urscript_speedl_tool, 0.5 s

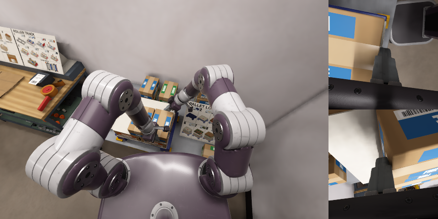R 13 720 441, -56 83 -1, -18 -13 -98, 0. L -47 722 259, 21 98 0, -26 5 -96, 0. Base. Head 0 58. Camera 995, 0 85 53, 100 0 0

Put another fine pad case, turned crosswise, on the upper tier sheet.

speedl(in_tool([0.001, -0.018, -0.003, 0.00, 0.00, 0.00]), a=5) # right
rq_move(255) # right
speedl(in_tool([-0.001, 0.020, 0.000, 0.00, 0.00, 0.00]), a=5) # left
rq_move(255) # left
set_base([0.000, 0.000, 0.000])
set_head([0.00, 0.00])
